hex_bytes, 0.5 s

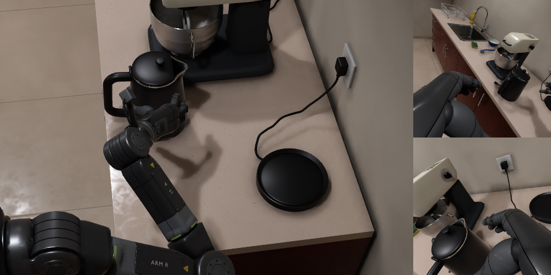R -87 1196 1020, -30 49 82, 95 8 30, 96, tips 15 -12 123, 21 106 124, 4 106 125, -13 107 122, -28 104 102. L -537 1061 925, 79 60 -8, -9 -2 -100, 96, tips 15 12 123, 21 -106 124, 4 -106 125, -13 -107 122, -28 -104 102. Camera 1445, 2 79 61, 100 -3 0

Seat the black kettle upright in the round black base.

5F9484C0F8A4B7F70F0008008008008008008008008008008008008008008008007FC7FF7FB800800800000800800800800800800800800800800800800800800800
